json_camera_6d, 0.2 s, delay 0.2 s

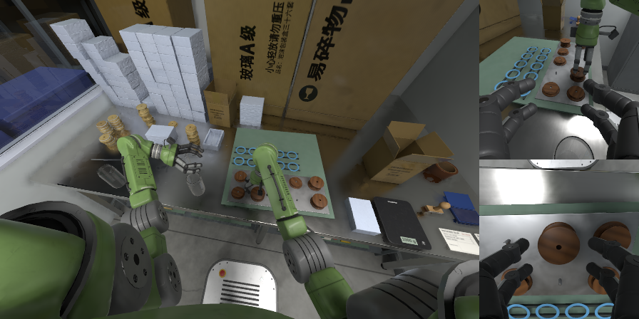R 89 139 747, 0 61 79, -99 -10 8, 72, tips 19 -44 147, 18 44 146, -18 44 146, -18 -44 146. L -175 2 689, 91 21 35, 5 79 -61, 58, tips 18 37 146, 18 -37 146, -18 -37 146, -18 38 147. Base. Camera 1522, 0 -61 -79
{"right": {"position": [0.089, 0.139, 0.747], "rotation": [-0.129, 0.787, -0.604, -0.992, -0.101, 0.080], "gripper": 0.072, "thumb": [0.019, -0.044, 0.147], "index": [0.018, 0.044, 0.146], "middle": [-0.018, 0.044, 0.146], "ring": [-0.018, -0.044, 0.146]}, "left": {"position": [-0.175, 0.002, 0.689], "rotation": [0.404, -0.573, -0.713, 0.048, 0.792, -0.609], "gripper": 0.058, "thumb": [0.018, 0.037, 0.146], "index": [0.018, -0.037, 0.146], "middle": [-0.018, -0.037, 0.146], "ring": [-0.018, 0.038, 0.147]}, "base": [0.000, 0.000, 0.000]}

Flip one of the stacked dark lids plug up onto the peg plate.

{"right": {"position": [0.089, 0.155, 0.770], "rotation": [-0.128, 0.786, -0.605, -0.992, -0.101, 0.079], "gripper": 0.073, "thumb": [0.019, -0.045, 0.147], "index": [0.018, 0.044, 0.146], "middle": [-0.018, 0.044, 0.146], "ring": [-0.018, -0.044, 0.146]}, "left": {"position": [-0.175, 0.002, 0.689], "rotation": [0.404, -0.573, -0.713, 0.048, 0.792, -0.609], "gripper": 0.059, "thumb": [0.018, 0.037, 0.146], "index": [0.018, -0.038, 0.146], "middle": [-0.018, -0.037, 0.146], "ring": [-0.018, 0.037, 0.146]}, "base": [0.000, 0.000, 0.000]}
